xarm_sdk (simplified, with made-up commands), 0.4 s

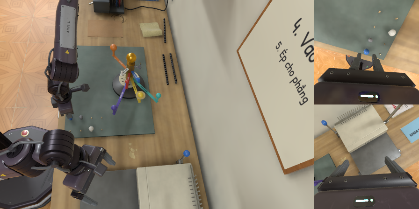R 596 -126 281, 48 -5 -88, -10 -99 0, 110. L 344 145 81, 0 0 -100, 54 -84 0, 33. Base. Camera 672 -252 984, 3 52 -85, 96 22 16
right.set_servo_cartesian([596.4, -125.6, 280.8, 179.7, -28.6, -5.8])
right.set_gripper_position(850)
left.set_servo_cartesian([344.4, 145.2, 81.1, -179.8, -0.2, 32.5])
left.set_gripper_position(255)
base.move(0.0, 0.0, 0.0)

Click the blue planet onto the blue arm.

right.set_servo_cartesian([596.4, -125.7, 280.8, 179.6, -28.6, -5.8])
left.set_servo_cartesian([343.3, 145.5, 60.5, -179.8, -0.2, 32.5])
base.move(0.1, -0.1, 0.0)
